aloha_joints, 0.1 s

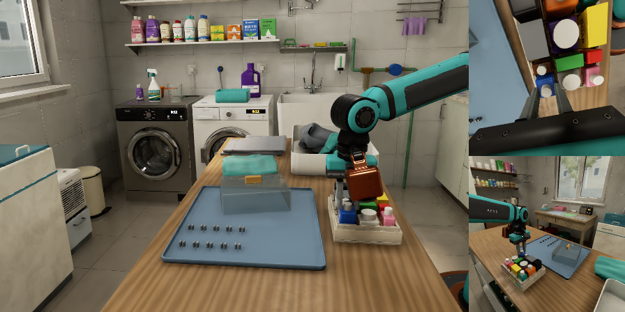R joints -31 -5 110 0 74 -67, 523 276 909, 0 0 -100, -99 -13 0, 29. Base. Camera 541 1150 1293, 28 -91 -29, -96 -29 -3
[-0.540, -0.085, 1.924, -0.005, 1.299, -1.163, 0.26, 0.000, 0.000, 0.000]

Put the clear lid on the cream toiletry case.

[-0.539, -0.088, 1.914, -0.004, 1.311, -1.163, 0.26, 0.000, 0.000, 0.000]
